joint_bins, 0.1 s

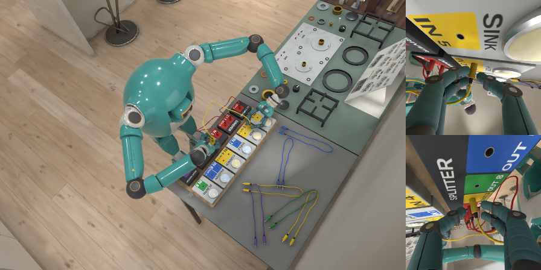R joints 78 65 -64 120 117 -50 -130, 348 -17 55, -26 71 -65, -96 -21 17, 26, tips 0 -22 146, 12 21 147, -12 21 147. L joints 82 74 -73 89 -34 70 8, 462 170 54, -27 -77 -59, 96 -21 -16, 11, tips 0 14 145, 12 -14 146, -12 -14 146. Torso joints 442. Base. Camera 924 -509 1475, -39 30 -87, 77 62 -13

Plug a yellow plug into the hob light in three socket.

128 128 128 128 128 128 128 58 128 128 128 128 128 128 128 128 128 128 128 128 128 128 128 128 54 128 128 128 128 128 128 128 128 128 128 128 128 128
